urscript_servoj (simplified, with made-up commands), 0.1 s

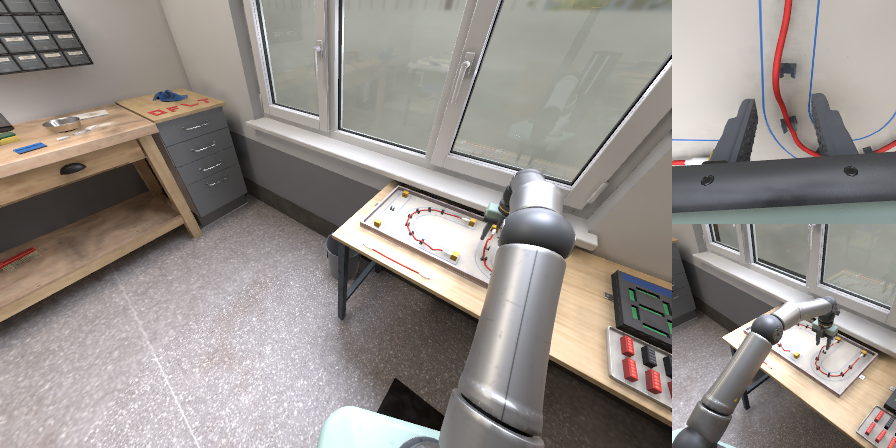R joints 14 56 -10 53 9 72 -4, 694 -214 72, 0 0 -100, -31 -95 0, 44. Torso joints 349. Base. Camera 14 170 657, 72 17 -67, 23 -97 0
servoj([0.2363, 0.9763, -0.1826, 0.9234, 0.1575, 1.2554, -0.0761])
rq_move(154)
set_torso([0.349])
set_base([0.000, 0.000, 0.0000])

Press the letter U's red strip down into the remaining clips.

servoj([0.2381, 1.0701, -0.2069, 0.7564, 0.1855, 1.3306, 0.0776])
rq_move(221)
